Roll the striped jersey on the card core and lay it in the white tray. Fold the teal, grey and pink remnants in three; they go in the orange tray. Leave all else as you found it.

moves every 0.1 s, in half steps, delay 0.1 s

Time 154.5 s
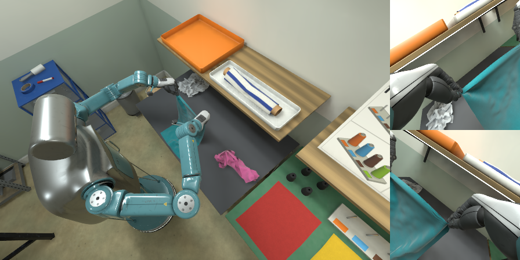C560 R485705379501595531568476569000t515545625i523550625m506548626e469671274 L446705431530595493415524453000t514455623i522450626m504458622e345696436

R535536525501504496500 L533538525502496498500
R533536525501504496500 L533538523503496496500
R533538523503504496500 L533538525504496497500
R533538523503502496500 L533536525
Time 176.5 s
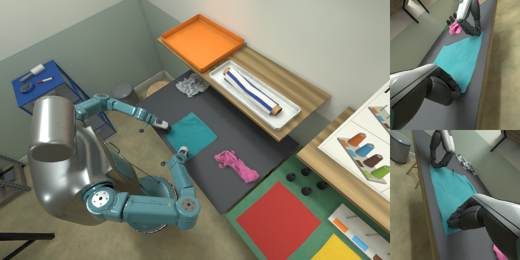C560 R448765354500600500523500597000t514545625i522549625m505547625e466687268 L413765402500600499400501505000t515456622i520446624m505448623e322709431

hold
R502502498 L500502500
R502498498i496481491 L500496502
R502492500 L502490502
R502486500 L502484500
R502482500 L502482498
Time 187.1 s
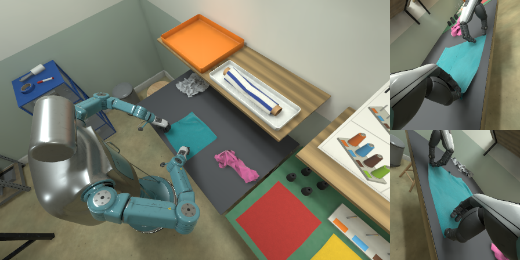C560 R448764355502600508526492596030t515525624i521570625m504570625e465690264 L414761402500600500400500505000t515456622i520446624m505448623e323707432

R500506500
R500506500
R500508500
R500508500500502500500
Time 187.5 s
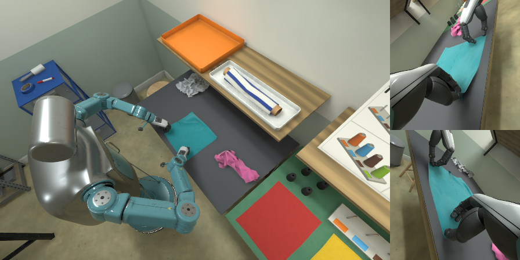C560 R448765355502600508525492596030t515524624i521570625m504570625e465691264 L414761402500600500400500505000t515456622i520446624m505448623e323707432

Rt500500501
R500506498
hold
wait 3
R500508498502500498500
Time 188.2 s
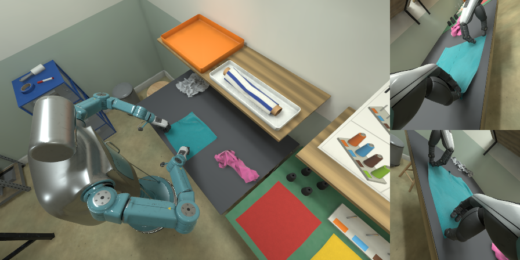C560 R448764355502600508526492596030t515525625i521570625m504570625e465691264 L414761402500600500400500505000t515456622i520446624m505448623e323707432

R500506498504500499500t500499500
R500506498506500499500
R500506498506500499500
R500506498506500499500
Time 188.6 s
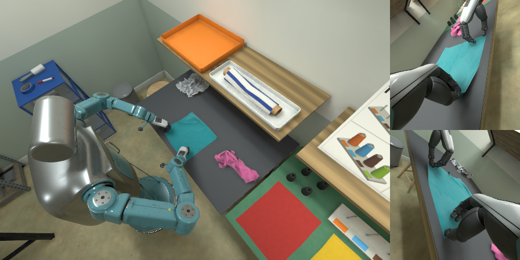C560 R448764355503599511526489596030t515524624i521570625m504570625e464692263 L414761402500600500400500505000t515456622i520446624m505448623e323707432

R500508498506500499500
R501508496506500499500
R501506496506500497500t501500500
hold
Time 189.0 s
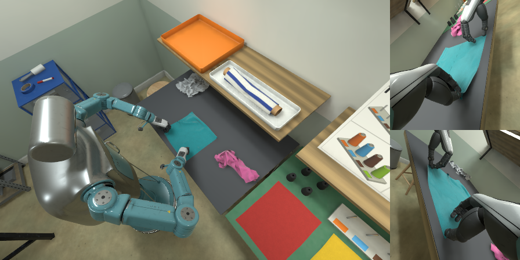C560 R448764355504599515525485596030t515524624i521570625m504570625e463693260 L414761402500600500400500505000t515456622i520446624m505448623e323707432

R500508498
R500508500502500500500
hold
hold
hold
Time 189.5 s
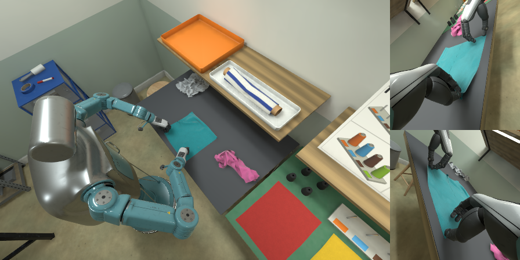C560 R448764355504599516525483595030t515525624i521570625m504570625e463693260 L414761402500600500400500505000t515456622i520446624m505448623e323707432

R500506498
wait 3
R502508500496502501500
R502508502492502503500
R502508502490500503500
R502508502490500503500
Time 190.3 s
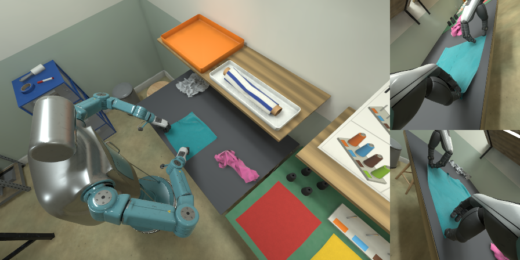C560 R448764355503599511526489596030t515525624i521570625m504570625e464692262 L414761402500600500400500505000t515456622i520446624m505448623e323707432

R502508502487500504500t501499501
R502508502487500504500
R502508502490500503500
R502508502490500503500
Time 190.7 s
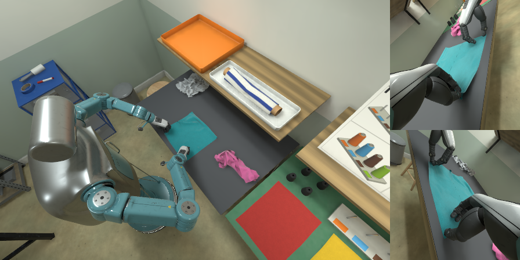C560 R448765355501600503526497597030t515524625i521570625m504570625e465690267 L414761402500600500400500505000t515456622i520446624m505448623e323707432

hold
hold
hold
Rt500500499
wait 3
Rt500501500
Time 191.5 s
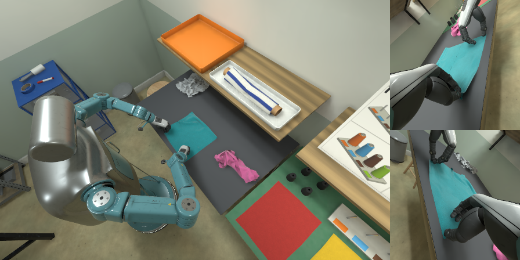C560 R448765356500600500526500597031t515523624i521569625m504569625e466689268 L414761402500600500400500505000t515456622i520446624m505448623e323707432

Rt500507499i499496500m500498500
Rt501513497i499492498m500496498
Rt501516496i499490497m500494498
Rt500509498i500493498m500496499
Rt500500501i500499501m500499501
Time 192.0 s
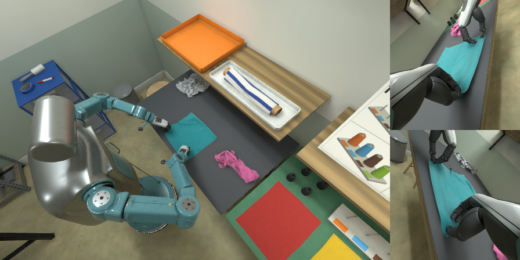C560 R448765356500600500526500597012t516536621i520562623m504565623e466689268 L414761402500600499400500505000t515456622i520446624m505448623e323707432

Rt499495502i500502501
Ri500503501m500500501
Ri500502501m500499501
Rt500497501i500502501
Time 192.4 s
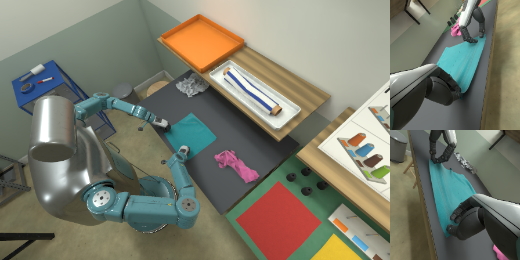C560 R448765356500600500526500597014t516534623i521562624m504564624e466689268 L414761402500600500400500505000t515456622i520446624m505448623e323707432

Rt500497501m500500501
hold
Rt500498501
Rt500498501
R498506498
hold
R500506498t500497500
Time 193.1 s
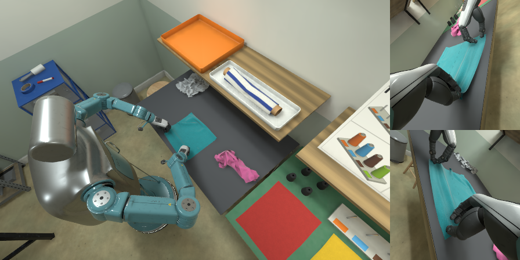C560 R448765356500600500526500597016t515532624i521563625m504563625e466689268 L414761402500600500400500505000t515456622i520446624m505448623e323707432

Rt500496501i501503501m500502501
R500506500t500494501i501504501m500504501
hold
Rt500494501i500505501m500505501
Rt500494501i500505501
Rt500494501i500505501m500504501
R500506498t500496500i500503500m500502500
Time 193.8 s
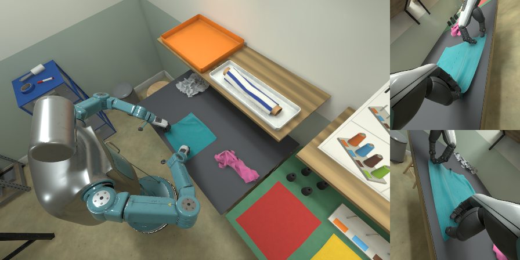C560 R448765356500600500526500597024t515527624i521567625m504567625e466689269 L414761402500600500400500505000t515456622i520446624m505448623e323707432

hold
Rt500498500
R500504500t500504500i500498500m500499500
Rt501514497i500492498m500495499
R500506500t502523493i499486496m500492498
Rt502523492i499486496m500492498
R500504500t501514494m500494498
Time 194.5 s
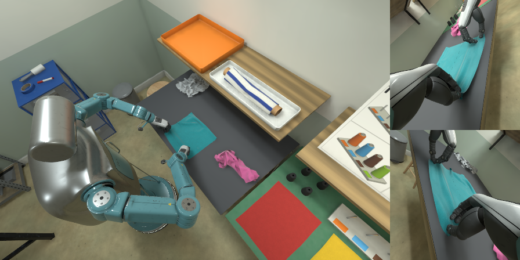C560 R448765356500600500526500597001t516543620i521557622m504562623e466689269 L414761402500600500400500505000t515456622i520446624m505448623e323707432

Rt500504499i500496499m500497499
R500504500t500498502i500498500m500499501
Rt500495503i500500501m500501502
R500506500t500494503i500501502
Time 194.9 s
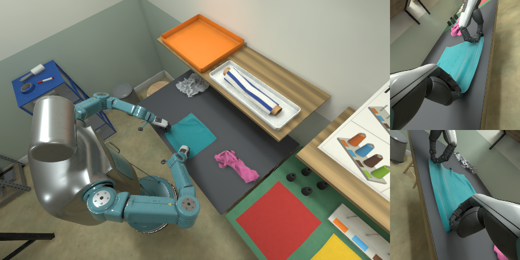C560 R448766356500600500526500597000t516545620i520555623m504558623e466689269 L414761402500600500400500505000t515456622i520446624m505448623e323707432

hold
Rt500496501i501503501m500502501
Rt500493502i501506502m500503502
R500506498t499490503i501508502m500505502
Rt499490503
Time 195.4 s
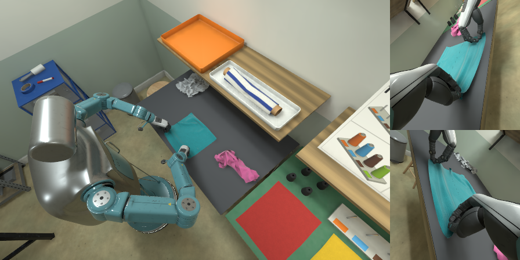C560 R448765356500600500526500597002t516540622i521556624m504558624e466689269 L414761402500600500400500505000t515456622i520446624m505448623e323707432

Rt499489502i500508502m500506501
R500506498t499490502m500503501
Rt499490502
R502506500t499493502m500502501
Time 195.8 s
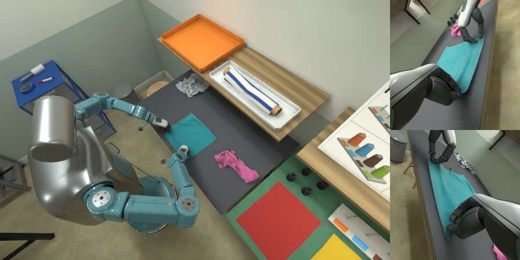C560 R448765356500600500526500597010t515535623i521560625m504562625e466689269 L414761402500600500400500505000t515456622i520446624m505448623e323707432

Rt500498501i500502501m500501501
Rt501509497i500495498m500498499
Rt502519493i500488496m500494498
R500506500t502523491i499486495m500492497
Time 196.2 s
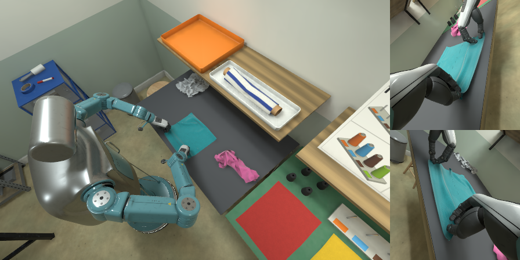C560 R449765356500600500526500597001t516542621i521556623m504560624e466689269 L414761402500600500400500505000t515456622i520446624m505448623e323707432

Rt502516493
R500504500i499491497
Rt503512495i500490496m500498499
Ri500489496m500498500
R502506500
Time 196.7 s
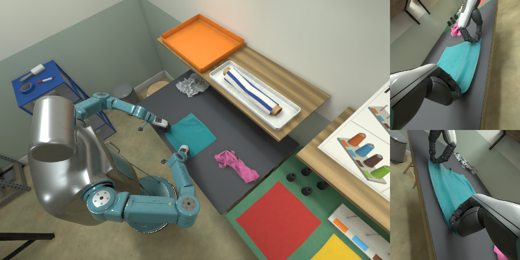C560 R448765356500600500526500597000t515547620i521554623m504554622e466689269 L414761402500600500400500505000t515456622i520446624m505448623e323707432

Rm500497500
R500506500t503514494i499489496
hold
R500506500t503515494i499488496m501497499
R500506502t503516493i499488495
hold
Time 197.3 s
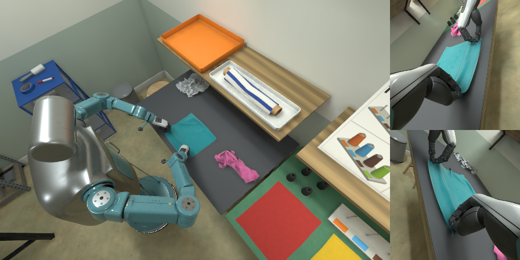C560 R448765357500600500526500597000t514546621i520553624m505553623e466689269 L414761402500600500400500505000t515456622i520446624m505448623e323707432

R502506500m500496498
Ri500488495
hold
Rt504517492
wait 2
R500500500
R500498500
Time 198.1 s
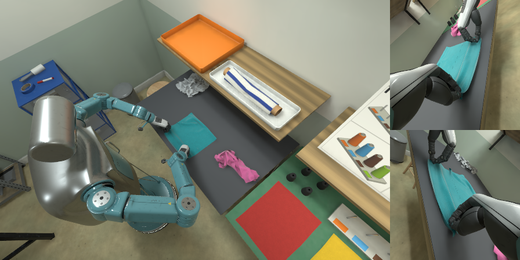C560 R449765357500600500526500597000t514546621i521552624m504552623e466689269 L414761402500600500400500505000t515456622i520446624m505448623e323707432

R502492502
R502486502i499487494
R500484500
R500484500
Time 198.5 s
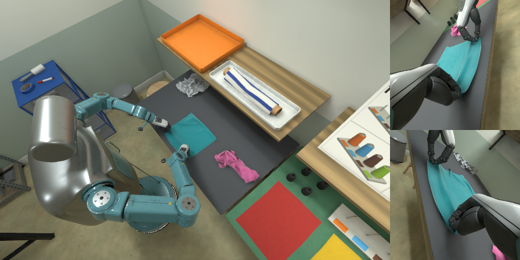C560 R449763357500600500526500597000t514547621i520553624m504552623e466688269 L414761402500600500400500505000t515456622i520446624m505448623e323707432

R500486502
R502490502
hold
R500498498
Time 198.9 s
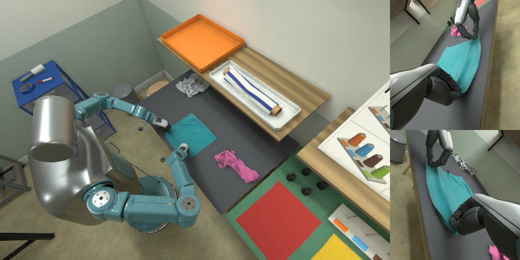C560 R449761357500600500526500597000t514547621i520554624m504552623e466687269 L414761402500600500400500505000t515456622i520446624m505448623e323707432

Ri500486494
R500500500t501493503i501501501m500502502
Rt501496503i501498501m500499502
hold
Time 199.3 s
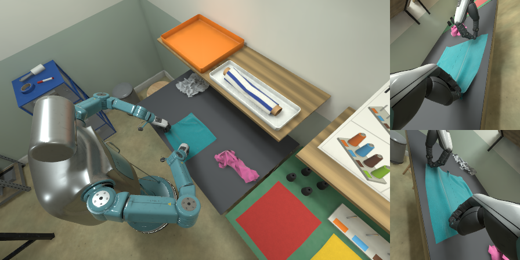C560 R449761357500600500526500597000t515543623i521555625m504553625e466687269 L414761402500600500400500505000t515456622i520446624m505448623e323707432

R500500500t501499501m500501501
Rt501496501i500502500m500506501
Rt500486501i500512501m500515501
R498502500t500477501i501520501m500517500
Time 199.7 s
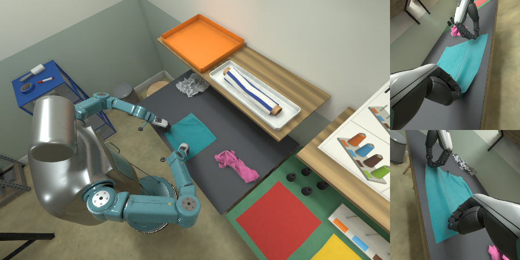C560 R449761357500600500526500597004t515538625i521556626m504558626e466687269 L414761402500600500400500505000t515456622i520446624m505448623e323707432

R498502500500498500500t500478500i500520500m500518500
Ri500514498m500513499
R498502502500498500500i499507499
hold
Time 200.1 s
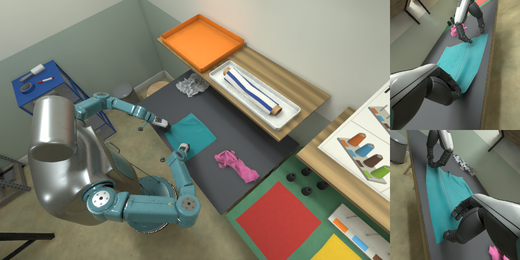C560 R448761357500600500525500597044t515517625i521577625m504577625e466687269 L414761402500600500400500505000t515456622i520446624m505448623e323707432

R496502499500498500500
R496502499
R498502500500498500500
R498502502
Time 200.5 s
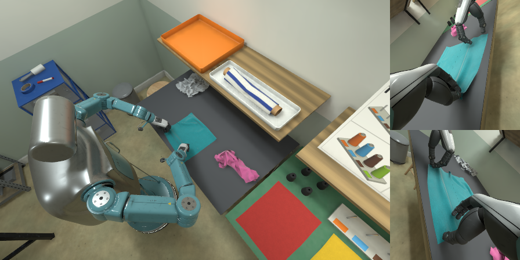C560 R448761357500600500524500597046t515516625i521578626m504578625e466687269 L414761402500600500400500505000t515456622i520446624m505448623e323707432

R498502502500498500500
hold
hold
hold
R498506500
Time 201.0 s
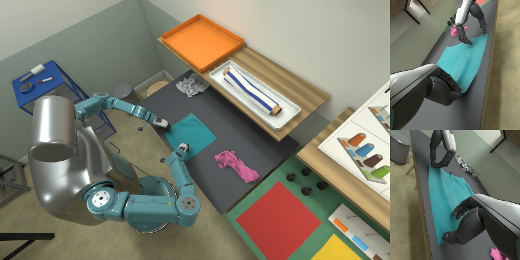C560 R448762357500600500523500597046t515516625i521578626m504578625e466687270 L414761402500600500400500505000t515456622i520446624m505448623e323707432

R498510500
R500512500
R500510502
R500508500
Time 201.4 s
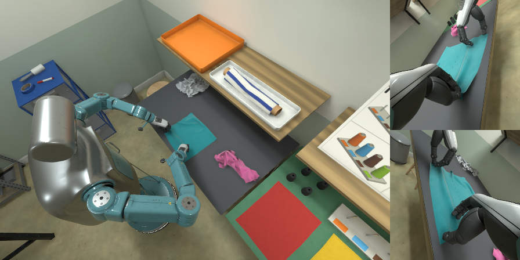C560 R447764357500600500523500597046t515516625i521578626m504578625e466689270 L414761402500600500400500505000t515456622i520446624m505448623e323707432

hold
hold
R500500500
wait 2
R500504500
R500508500
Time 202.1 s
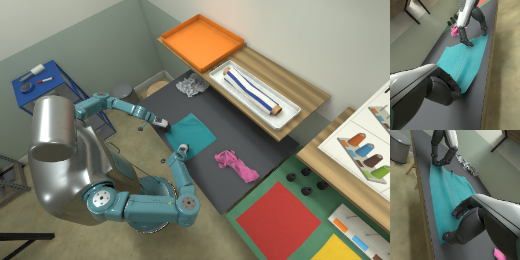C560 R447764357500600500523500597046t515516625i521578626m504578625e466689270 L414761402500600500400500505000t515456622i520446624m505448623e323707432

R500510500
R498510500
hold
R500510498i501500500
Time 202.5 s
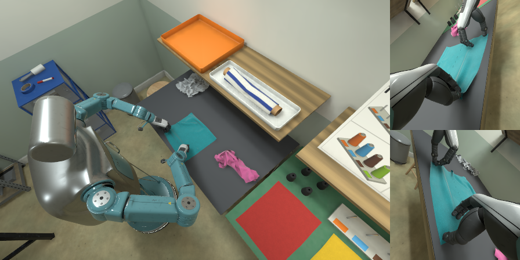C560 R447765358500600500523500597047t514515625i520577625m504578625e466690270 L414761402500600500400500505000t515456622i520446624m505448623e323707432

Rt501501500
R500508498t501502500
hold
hold
Ri501501500
hold
Rt501503499
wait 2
Ri500501500m500500501
Rt500502500i500499500m500498500
Rt500508500i499495500
R500508500t501518497i499488498m500495499
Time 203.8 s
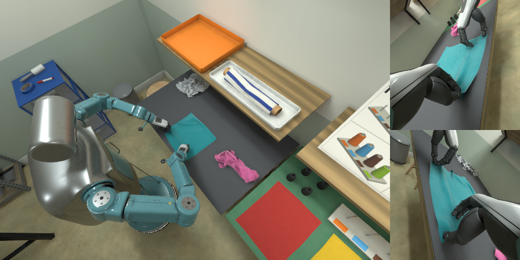C560 R447765358500600501523499597044t515518624i521577625m504577625e466690270 L414761402500600500400500505000t515456622i520446624m505448623e323707432

R500508502t502526494i499482496m500491498
R502508502t502523494i500483496m500491498
R500506502i500489498m500492499
R500506502t500502500i500497500
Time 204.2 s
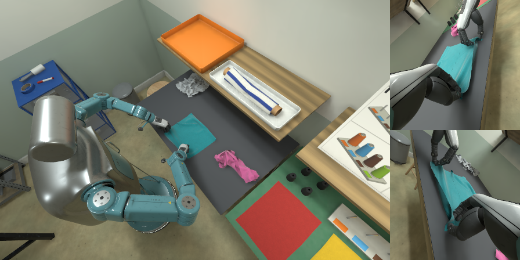C560 R448766359500600500523500597006t517543619i521559622m504568623e465690271 L414761402500600499400500505000t515456622i520446624m505448623e323707432

R500506502t499495503i500501502m500497501
R502506502t499494503i500502501
R502508500t499492503i500504502m500500502
R502510502t499490503i500507503m500502502
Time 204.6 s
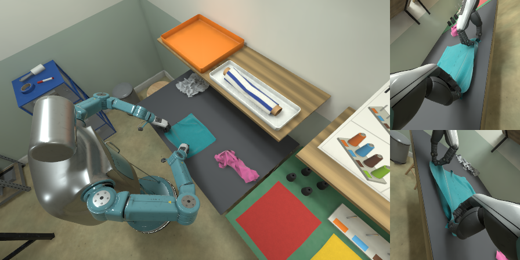C560 R448766359500600500523499597006t516539621i520558622m504564623e465690272 L414761402500600500400500505000t515456622i520446624m505448623e323707432

Rt499488503i501509503
R500508500t499491503i501507503m500502502
R502510500t499491502i501507502
R502510502t499495502i500504502m500500502
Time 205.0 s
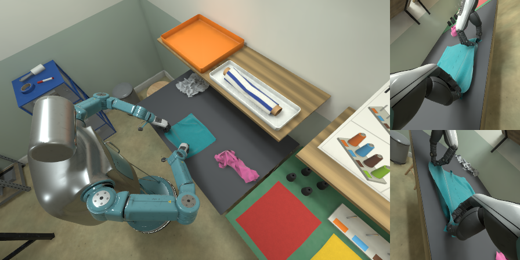C560 R448765360500600501523499597014t516533623i521560624m504564624e466690272 L414761402500600500400500505000t515456622i520446624m505448623e323707432

R502510502t500501500i500501500m500501500
Rt501512497i500495498m500498499
R502510500t502520493i500489496m500496498
Rt501518495i500491498
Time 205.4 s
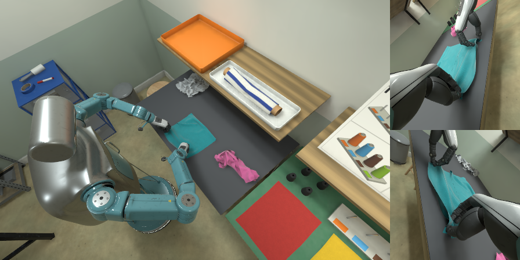C560 R448765360500600500523500597010t516535623i521558623m504563624e466690273 L414761402500600500400500505000t515456622i520446624m505448623e323707432

R500506500t501509497i499496499
Rt500505499i499498500m500500501
Rt500501500i500499500
Rt500499501i500501501m500501501
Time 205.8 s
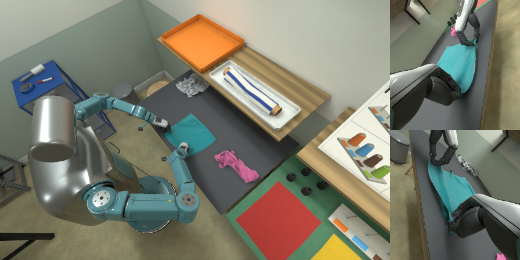C560 R448765361500600500523500597002t515540622i521555623m504560623e465690273 L414761402500600500400500505000t515456622i520446624m505448623e323707432

Rt500497501i500502501m500501501
Rt500496501m500502501
Rt500496501i500503501
Rt500496502i500504502
Rt500496502m500502502
Rt500497501m500502501
Rt500502499i500499500m500499500
R500506498t501508498i500496499m500497500
Rt502515494i500491496m500495498
R500504498t502518492i500489495m500494498
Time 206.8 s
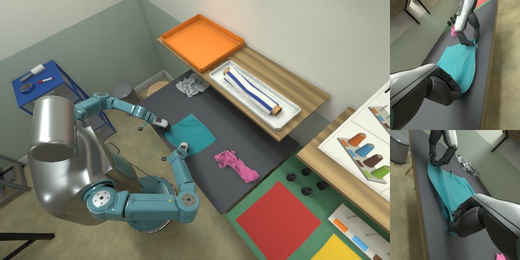C560 R448765361500600500523500597000t516541622i521555624m504558624e466690273 L414761402500600500400500505000t515456622i520446624m505448623e323707432

Rt502519492i499488495m500494498
R500504498t502518492m500496499
Ri499487495
Rt503518492i500486495m500497499
hold
